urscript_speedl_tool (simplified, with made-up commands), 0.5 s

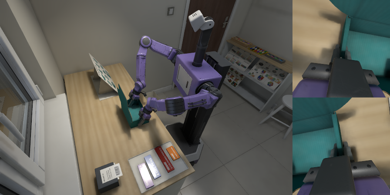R -125 980 957, -44 88 -17, -40 -2 91, 19. L -34 980 747, -44 87 -21, -40 2 92, 13. Base. Camera 1746, 1 69 73, 100 -2 0

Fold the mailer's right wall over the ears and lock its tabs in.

right: speedl(in_tool([0.001, 0.001, -0.001, 0.00, -0.01, -0.01]), a=5)
right: rq_move(205)
left: speedl(in_tool([0.000, 0.000, 0.000, 0.00, 0.00, 0.00]), a=5)
left: rq_move(255)
set_base([0.000, 0.000, 0.000])
